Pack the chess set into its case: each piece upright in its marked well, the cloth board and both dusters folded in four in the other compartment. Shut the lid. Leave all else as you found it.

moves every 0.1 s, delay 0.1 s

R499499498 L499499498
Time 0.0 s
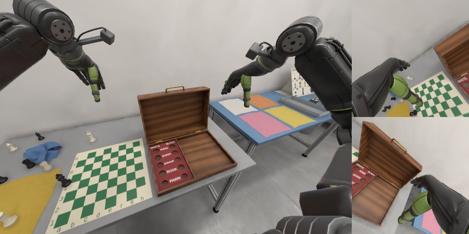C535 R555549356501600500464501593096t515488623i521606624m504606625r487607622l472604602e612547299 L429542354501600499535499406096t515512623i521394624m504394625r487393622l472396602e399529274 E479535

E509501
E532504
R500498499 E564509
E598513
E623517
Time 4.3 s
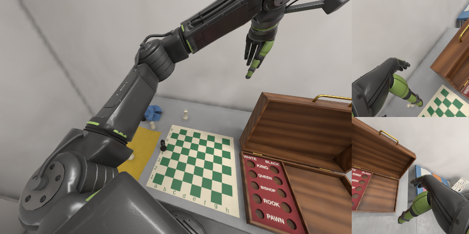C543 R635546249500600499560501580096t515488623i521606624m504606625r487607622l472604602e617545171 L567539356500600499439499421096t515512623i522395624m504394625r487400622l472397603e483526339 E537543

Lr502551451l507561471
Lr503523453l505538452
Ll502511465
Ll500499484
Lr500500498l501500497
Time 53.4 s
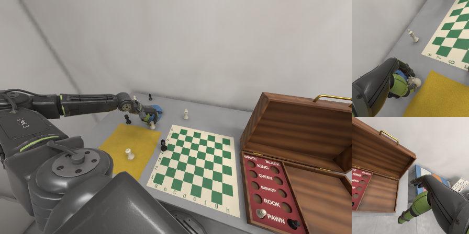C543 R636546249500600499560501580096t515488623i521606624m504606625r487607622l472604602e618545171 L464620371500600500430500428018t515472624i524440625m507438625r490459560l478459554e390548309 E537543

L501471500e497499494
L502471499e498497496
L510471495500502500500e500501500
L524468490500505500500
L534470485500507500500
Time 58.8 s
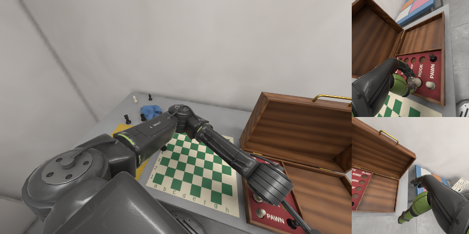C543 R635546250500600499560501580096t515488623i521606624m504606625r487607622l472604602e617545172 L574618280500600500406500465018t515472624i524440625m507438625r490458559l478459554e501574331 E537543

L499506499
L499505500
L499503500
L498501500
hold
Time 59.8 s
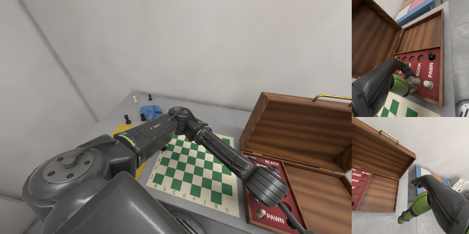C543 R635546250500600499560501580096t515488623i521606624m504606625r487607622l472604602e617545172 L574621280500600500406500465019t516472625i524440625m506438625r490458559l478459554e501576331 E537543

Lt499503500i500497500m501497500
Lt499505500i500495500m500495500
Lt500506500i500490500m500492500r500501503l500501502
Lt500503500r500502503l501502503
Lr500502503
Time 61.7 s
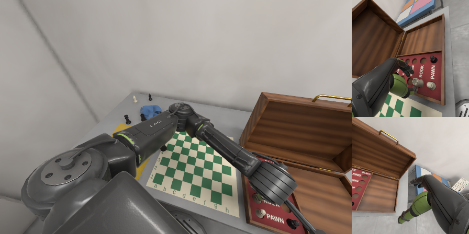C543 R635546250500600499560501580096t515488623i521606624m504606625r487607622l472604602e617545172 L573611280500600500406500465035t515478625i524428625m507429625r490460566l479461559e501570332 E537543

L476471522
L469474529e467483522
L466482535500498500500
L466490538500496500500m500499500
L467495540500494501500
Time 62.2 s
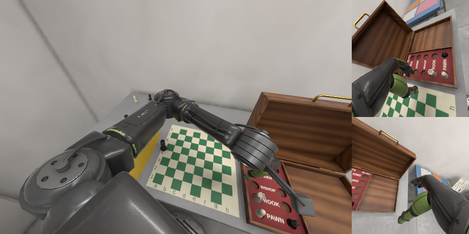C543 R635546250500600499560501580096t515488623i521606624m504606625r487607622l472604602e617545172 L560599294501600500407501463035t515478625i524428625m507429625r490460566l479461559e482564343 E537543

L467496541500494501500i499499500
L467496541500494500500
L467496541500494500500t500501500i500499500
L467496540500494500500e448493502
L467496540500494500500m500499500
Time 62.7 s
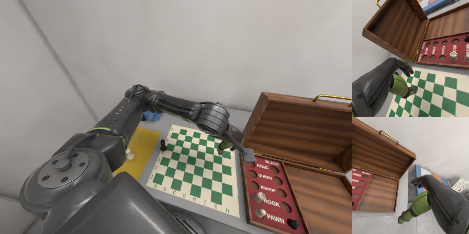C543 R635546249500600499560501580096t515488623i521606624m504606625r487607622l472604602e617545171 L543597316500600500412500453036t515479625i524427625m507428625r490460566l479461559e454562347 E537543

L467496541500494501500
L467496540500494501500
L465497539500493500500
L464499536500492500500
L462501530500491500500
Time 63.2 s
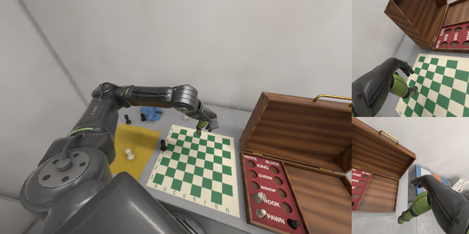C543 R635546249500600499560501580096t515488623i521606624m504606625r487607622l472604602e617545171 L525596338500600500418500443037t515479625i524427625m507427625r490460566l479461559e429560342 E537543

L461503526501490500500
L460504524501489500500
L461504523500488500500
L461504524500488500500
L460504524500489500500
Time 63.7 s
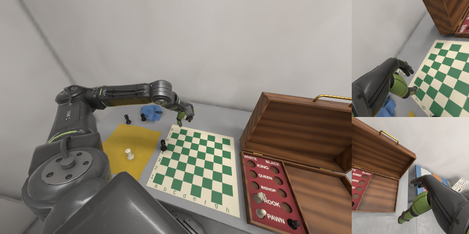C543 R636546249500600499560501580096t515488623i521606624m504606625r487607622l472604602e618545171 L505598352500600500431500428037t515479625i524427625m507427625r490460566l479461559e409557331 E537543

L460504524500489500500
L460505524500488500500
L461505524500489500500
L461504524500489500500
L461504524500489500500
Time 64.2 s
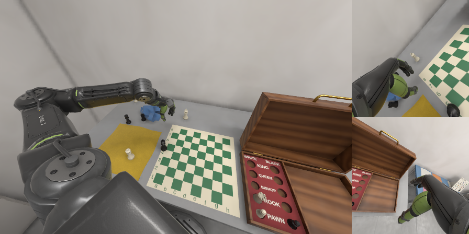C543 R636546249500600499560501580096t515488623i521606624m504606625r487607622l472604602e618545171 L484601365501600500447500415037t515479625i524427625m507427625r490460566l479461559e396552319 E537543

L461504524500489501500
L461504524500488501500
L461504524500488500500
L461504524500489500500e491497488
L461504524501489500500e494498490
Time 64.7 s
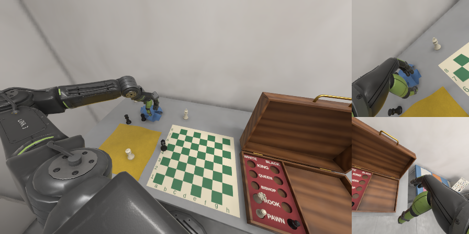C543 R636546249500600499560501580096t515488623i521606624m504606625r487607622l472604602e618545171 L463603378500600499467499406037t515479625i524427625m507427625r490460566l479461559e391548311 E537543

L461504525501488500500e495500493
L463507522500489500500e497500495
L476513515500493500500e500498499
L489521506e501499502
L498520501
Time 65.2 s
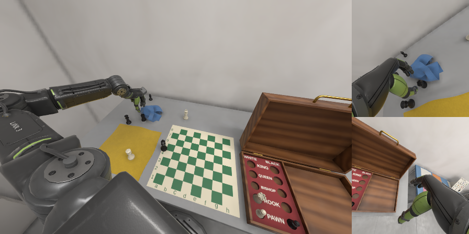C543 R636546249500600499560501580096t515488623i521606624m504606625r487607622l472604602e618545171 L446609389501600499483500401037t515479625i524427625m507427625r490460566l479461559e390548310 E537543

L500514500
L500508500
hold
hold
L501499499
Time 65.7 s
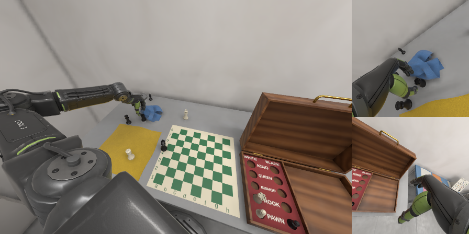C543 R636546249500600499560501580096t515488623i521606624m504606625r487607622l472604602e618545171 L445615389500600500483500401037t515479625i524427625m507427625r490460566l479461559e390549310 E537543

hold
L501501499
L502504499
L503508498
L502511498
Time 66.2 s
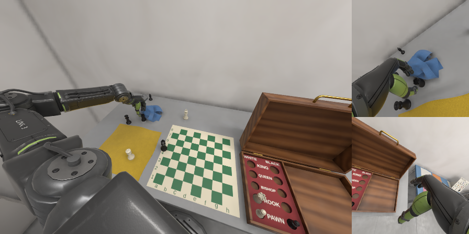C543 R636546249500600499560501580096t515488623i521606624m504606625r487607622l472604602e618545171 L446617389500600500483500401037t515479625i524427625m507427625r490460566l479461559e391549311 E537543

L501512499
L500512500
L500509500
L500506500
hold
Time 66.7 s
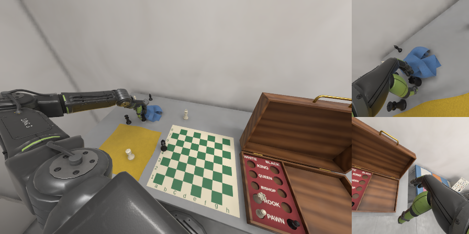C543 R636546249500600499560501580096t515488623i521606624m504606625r487607622l472604602e618545171 L446622389500600500483500401037t515479625i524427625m507427625r490460566l479461559e391549312 E537543

hold
hold
hold
L501500499
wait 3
L501499500t500493500i500506500m499505500
hold
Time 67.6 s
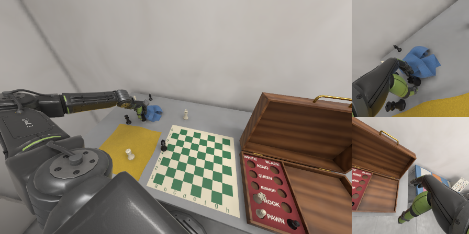C543 R636546249500600499560501580096t515488623i521606624m504606625r487607622l472604602e618545171 L447623388500600500483500401037t515479625i524428626m507427625r490460566l479461559e392550312 E537543

Lt500494500i500506500m500505500
Lt500494500i500506500m500505500
Lt500495500i500506500m500505500
Lt500495500i500506500m500505500
Lt500498499i499502500m500501500
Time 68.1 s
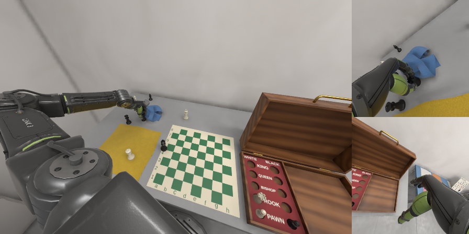C543 R636546249500600499560501580096t515488623i521606624m504606625r487607622l472604602e618545171 L447623389500600500483500401019t515470625i524437626m506435626r490460566l479461559e392550312 E537543

Lt500493498i499503499m500502499r500500499
Lt501489496i499504498m500503498r500500497l501500497
Lt501490497
Lt501490497i499505498m500505498r500500497
Lt501491498r500500497l501500497
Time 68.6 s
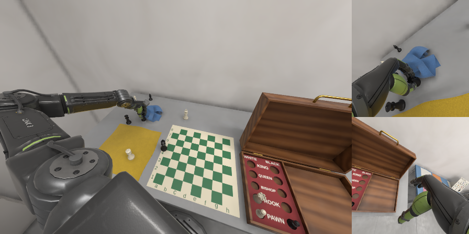C543 R636546249500600499560501580096t515488623i521606624m504606625r487607622l472604602e618545171 L447623389500600500483500401017t515468624i524437625m506435625r491460563l479461557e392550312 E537543

Li499506499
Lr499500497l500500498
Lr499500497l500499498
L500496499
L500491499
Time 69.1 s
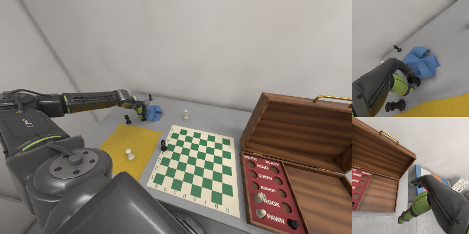C543 R636546249500600499560501580096t515488623i521606624m504606625r487607622l472604602e618545171 L447623388500600500483500401017t515469624i524438626m506436625r490460558l479461553e391549312 E537543

L500483500r500499499l500499499
L500475500
L500472500
L501471500r500499499l500499499
L508473496500503500500
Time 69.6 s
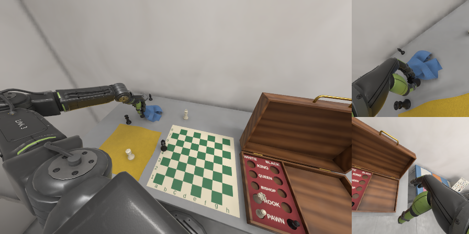C543 R636546249500600499560501580096t515488623i521606624m504606625r487607622l472604602e618545171 L447612389500600500483500401017t515469624i524438626m506436625r490459557l479459552e390548310 E537543

L520477490500510500500
L528480486500515500500r500499499
L532480484500516500500
L532481484500516500500
L532482483500516500500
